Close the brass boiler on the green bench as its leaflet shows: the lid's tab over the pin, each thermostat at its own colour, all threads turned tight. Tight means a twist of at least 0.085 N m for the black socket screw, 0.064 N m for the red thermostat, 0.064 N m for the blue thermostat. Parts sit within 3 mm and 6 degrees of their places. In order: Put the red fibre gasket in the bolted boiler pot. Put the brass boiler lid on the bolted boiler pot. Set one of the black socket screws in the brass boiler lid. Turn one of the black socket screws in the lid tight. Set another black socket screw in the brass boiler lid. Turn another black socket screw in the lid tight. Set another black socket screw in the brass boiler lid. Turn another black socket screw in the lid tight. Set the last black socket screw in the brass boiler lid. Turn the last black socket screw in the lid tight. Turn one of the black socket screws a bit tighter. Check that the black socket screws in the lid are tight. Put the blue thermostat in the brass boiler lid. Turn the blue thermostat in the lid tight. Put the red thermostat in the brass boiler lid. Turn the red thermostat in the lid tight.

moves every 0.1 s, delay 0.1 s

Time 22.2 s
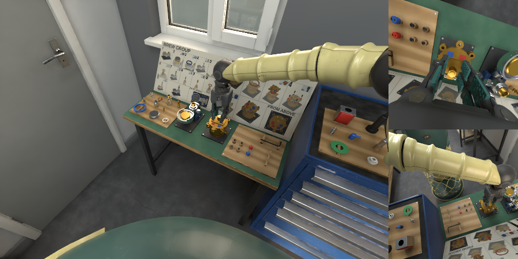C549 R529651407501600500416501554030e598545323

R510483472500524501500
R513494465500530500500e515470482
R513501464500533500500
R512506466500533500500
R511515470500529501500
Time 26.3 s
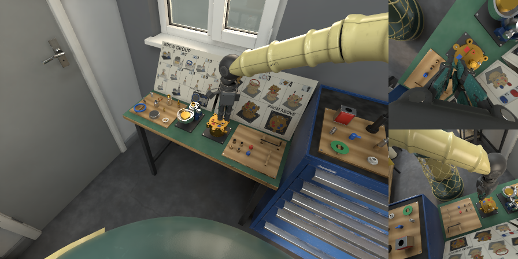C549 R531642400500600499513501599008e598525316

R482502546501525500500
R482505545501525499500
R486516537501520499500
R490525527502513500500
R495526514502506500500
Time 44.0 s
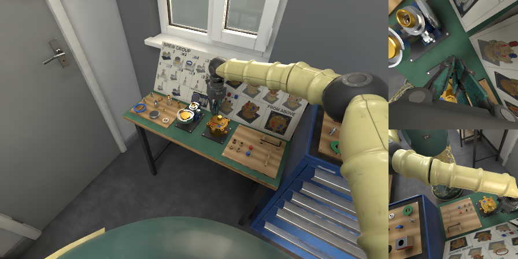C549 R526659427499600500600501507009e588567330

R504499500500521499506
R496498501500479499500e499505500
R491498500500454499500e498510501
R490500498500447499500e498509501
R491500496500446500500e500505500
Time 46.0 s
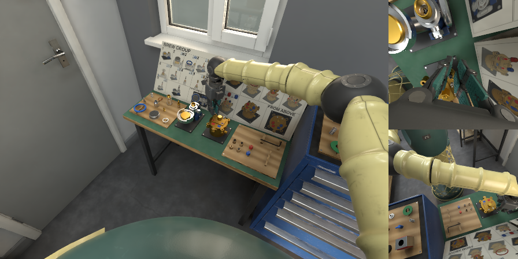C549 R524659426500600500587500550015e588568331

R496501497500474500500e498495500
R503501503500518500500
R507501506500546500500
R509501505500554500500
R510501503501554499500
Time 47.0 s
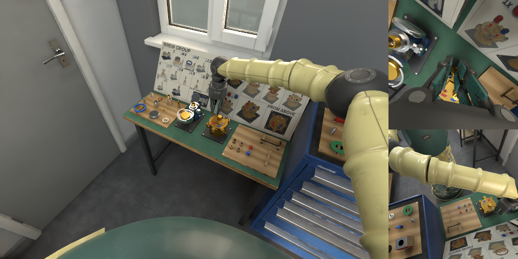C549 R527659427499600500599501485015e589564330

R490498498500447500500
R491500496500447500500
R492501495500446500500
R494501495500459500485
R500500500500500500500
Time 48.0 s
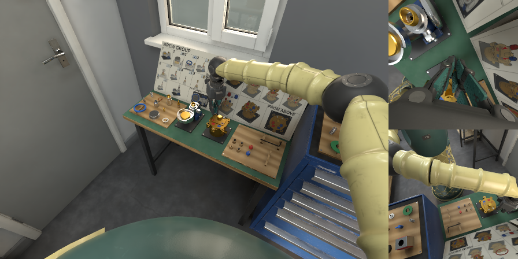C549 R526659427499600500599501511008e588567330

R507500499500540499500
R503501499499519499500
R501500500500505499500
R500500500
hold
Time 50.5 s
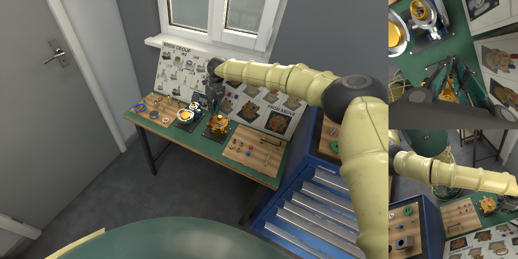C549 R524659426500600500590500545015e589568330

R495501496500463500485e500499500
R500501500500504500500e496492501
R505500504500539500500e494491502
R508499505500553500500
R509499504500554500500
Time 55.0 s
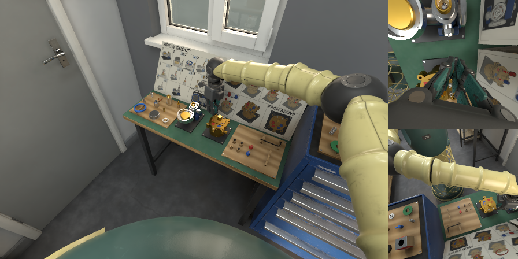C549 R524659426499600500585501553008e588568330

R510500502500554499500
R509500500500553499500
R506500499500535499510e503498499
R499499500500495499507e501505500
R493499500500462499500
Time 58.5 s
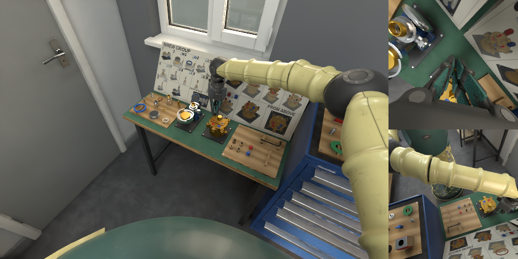C549 R527659427499600500599501489008e588565330

R497500500500483499500e500508501
R492500500500456500500
R490498499500447500500
R491499497500446499500
R491500495500446500500
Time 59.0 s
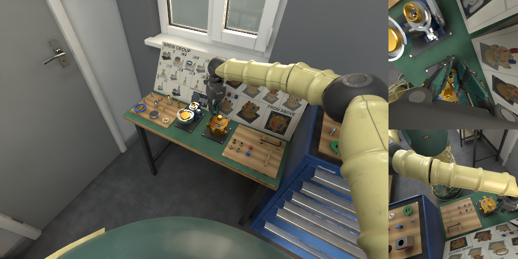C549 R524659426500600500593500537015e589567330

R493502494500451500485
R499501499500487500500
R504500504500529500500
R507500505500550500500
R509500504500554500500
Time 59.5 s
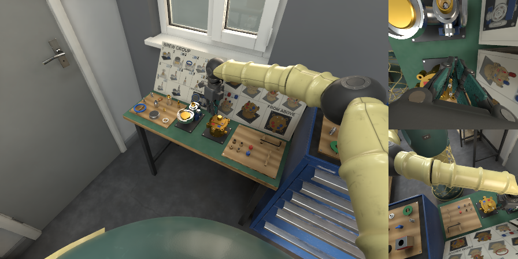C549 R523659426500600500584500555008e589569330

R510500502500554500500
R510500500500552499500
R507500499500539499510
R500499500500500499507e501504500
R493499501500464499500e498510501
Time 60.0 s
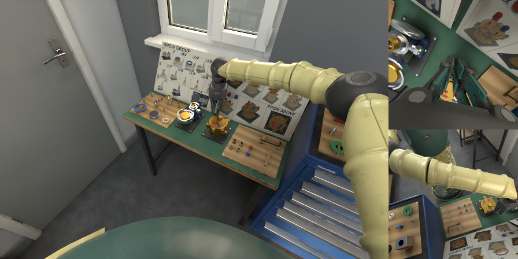C549 R528659427499600500597501476016e590566330

R491500500500450499500e497508501
R491499498500448500500e498506501
R491499496500448500500e500506500
R492501494500447500500e501505500
R496501496500467500485e499495500
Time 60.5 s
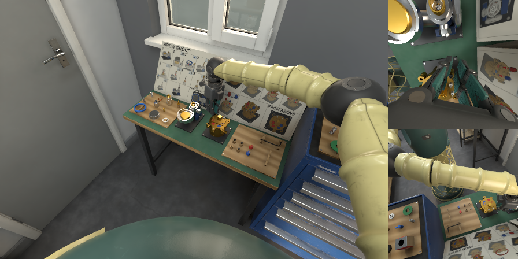C549 R523659426500600500577500564015e589570330

R501501501500509500500e496492501
R506500505500542500500
R508500505500553500500
R509500503500554500500
R510500501500553499500
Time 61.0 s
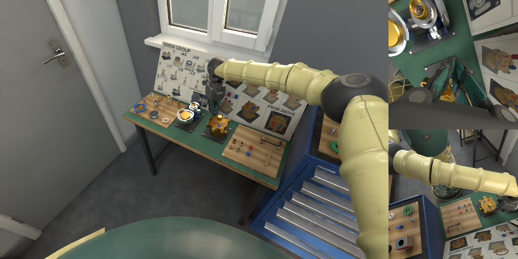C549 R525659426500600500596500527008e588567330

R509500499500551499510
R504500499500520499507e502498499
R496499500500479499500e499507501
R491499501500455499500
R490499499500447500500
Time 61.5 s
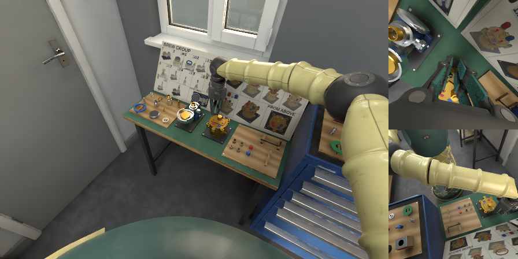C549 R526659427500600500600500499015e589566330

R491500497500446500500
R493501495500446500500
R493500494500454500485e502500499
R498500499500491500500e498494500
R504500504500531500500
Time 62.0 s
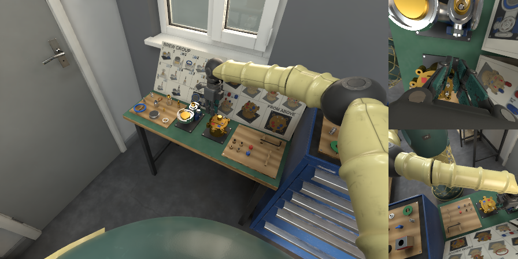C549 R522659425500600500564500577011e589570330

R508501505500551500500
R509501504500554500500
R510501502500553500500
R510501500500553499500e500489499
R506500499500536499510e502495499
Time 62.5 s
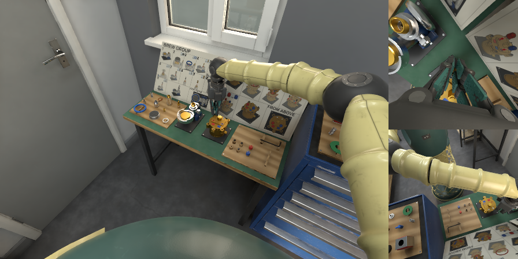C549 R527660427499600500600501495008e589567330

R499500500500495499507e500503500
R494500501501461499500
R490498499501449499500
R490499497500446499500
R491500495499446500500
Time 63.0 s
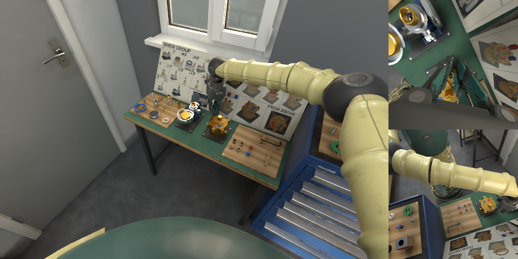C549 R525659426500600500595500532015e589567330

R493501494500447500485
R497501497500474500500e500499500
R502500502500518500500
R506501505500546500500
R509501505500554500500e497491500
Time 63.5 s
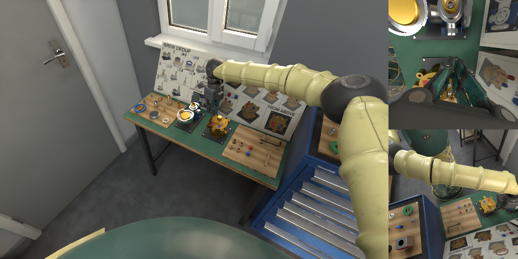C549 R523660426500600500580500560008e588568331

R509501503500554500500
R510501501500553499500
R509501499500549499500
R506501499500532499500
hold
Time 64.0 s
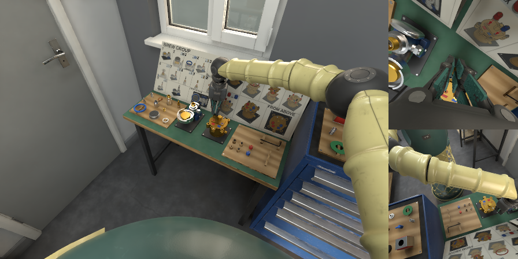C549 R528659426499600500595501469008e589564330

hold
R500500500500500499500
hold
hold
R500500500500499500510
R500500500500499500507
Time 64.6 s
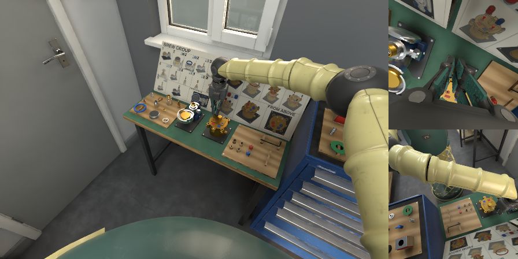C549 R528659426500600500594500465008e588563330

hold
hold
hold
R500492500
R500483499500500500517
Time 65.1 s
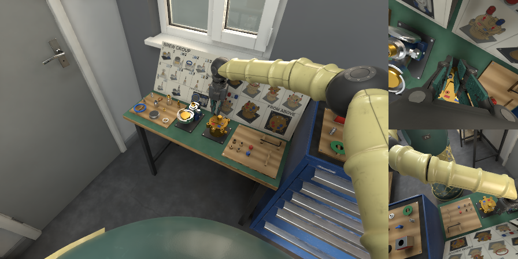C549 R528659426500600500594500465015e588563330

R503473492501499500500
R508469482501498500500
R515476469500495500500
R518489459499492500500
R520497454499491500500
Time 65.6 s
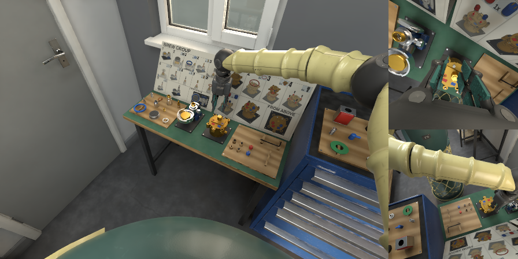C549 R531647419500600501595500469032e597552325

R521500452499491500500
R521500452499492500500
R520500453499492500500
R520501453499491500500
R520503453498491500500
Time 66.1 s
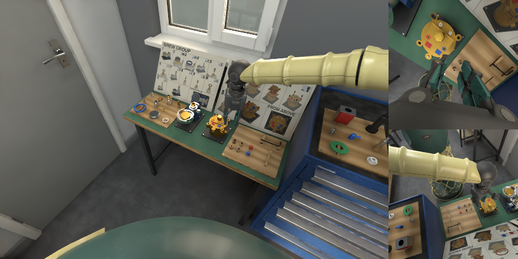C549 R542646394500600501599500485032e618543312

R519512456498492500500
R517524462499493500500
R511535474499495500500
R505539487
R502533495
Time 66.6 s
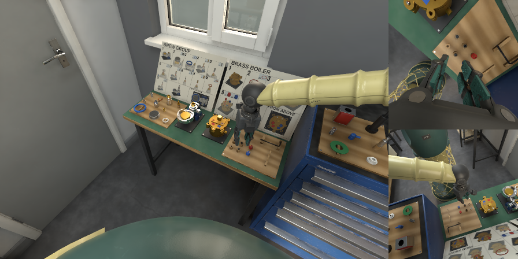C549 R551656373500600501600500499032e631543303

R501523498
R500510500
hold
R499500500
hold
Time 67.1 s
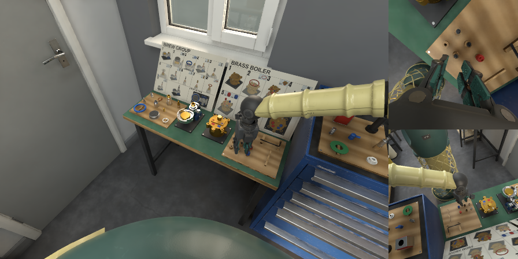C549 R551666371500600500600500499032e631549305

R500500500
hold
R500503500500500500486
R500510500
R501514501
R501514501
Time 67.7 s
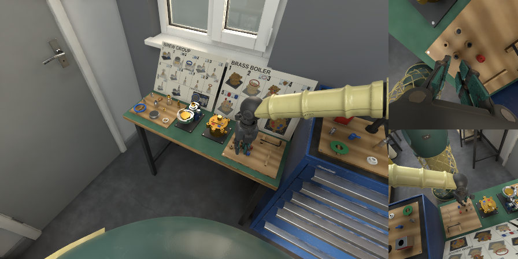C549 R551668371500600500600500499018e630550305

R500510500
R499505500
R499501500
hold
R500500500500500501482
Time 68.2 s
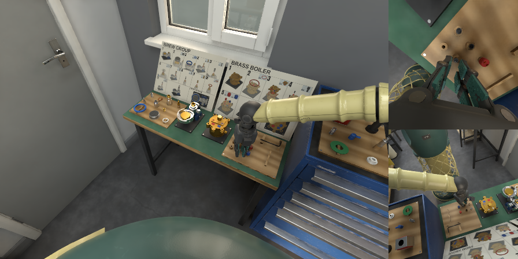C549 R551673372500600500600500499018e630552306

hold
hold
hold
hold
hold
R500490500
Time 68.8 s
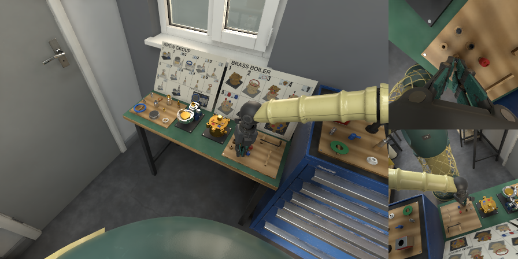C549 R552673372499600500600501499009e630553306

R499479500
R499465500
R500457501500499499500
R496458506500493500500
R491467512500486500500
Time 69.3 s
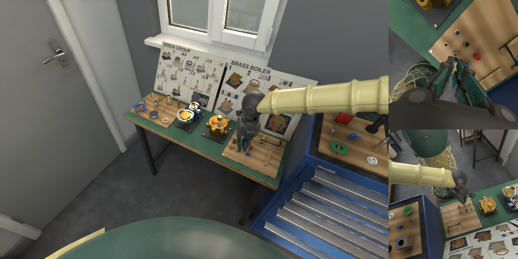C549 R551659372500600501600500499009e631544303

R489480517499477500500
R488490519499470500500
R486497520500467500500
R486499522501466500500
R485500523501466500500
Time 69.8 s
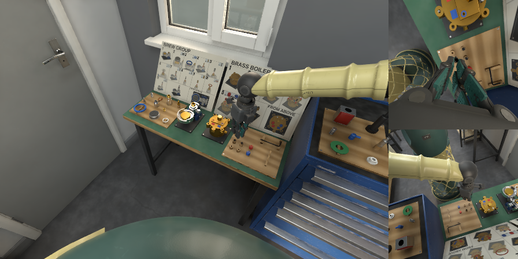C549 R545649381500600500590501543009e627544306

R485501523501466500500
R487503520500468500500
R489505516500471500500
R492510511501483500500
R495514506501494500500
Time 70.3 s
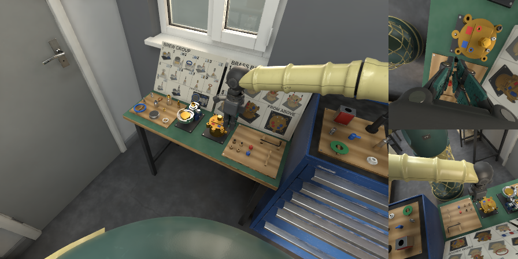C549 R539650392500600499549501587009e619551313

R498510502
hold
hold
hold
hold
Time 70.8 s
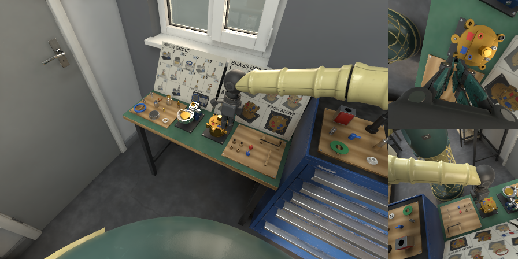C549 R537654394500600500544500590009e618554315

R500501501
R501502501
R501504500
R500505499
R500505499
R500505500
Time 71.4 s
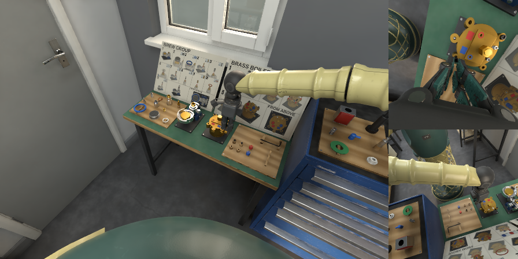C549 R538656394500600500544500590009e618555315

R500504500
R499503500
R499502500
R500503500
R500503500
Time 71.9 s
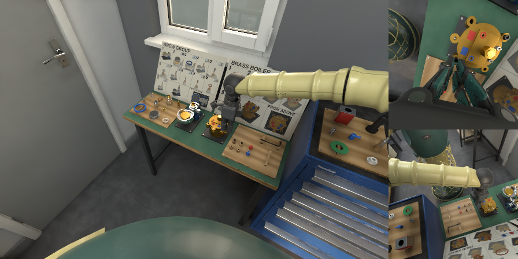C549 R537658394500600500544500590009e617556316

R500502500
hold
hold
R497502497500521500500e485472503
R495501494500542500500e470448505
R493501494499550499500e469455505
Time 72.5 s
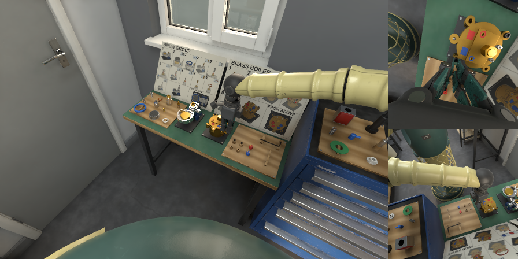C549 R537658393499600500555500584009e615552316

R492501495499551499500
R492501497500551500500
R491501498500552500500
R491501500499553500500
R491501502500553500500
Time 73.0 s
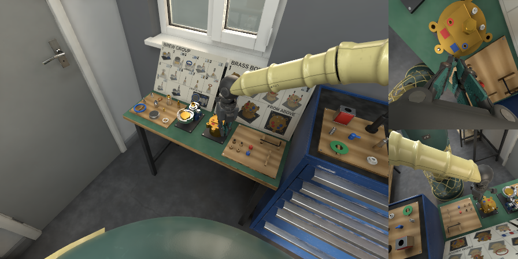C549 R533658391500600501600500503009e602535318

R491500504500553500500e473482504
R492499506500555500500e470481504
R494498506500545500500
R497498503500523499500
hold
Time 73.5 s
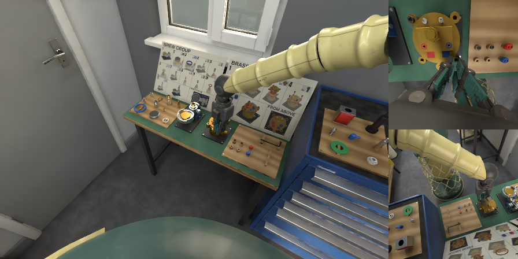C549 R529658393499600499560500420009e590527320

R500498500501500500500
hold
hold
R503499497500477500510
R506500494500454500506
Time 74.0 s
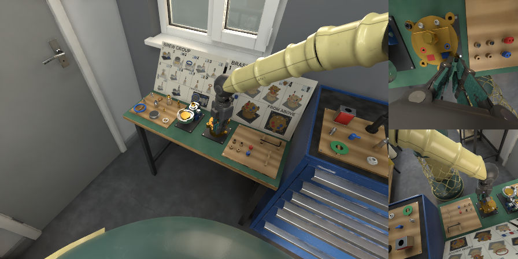C549 R528658393500600500555500417009e588526320

R508500494500445500500
R509501496500447500500e524516496
R509501499500448500500e522516496
R508500500500449500500e526523496
R508500501500450500500e525524496
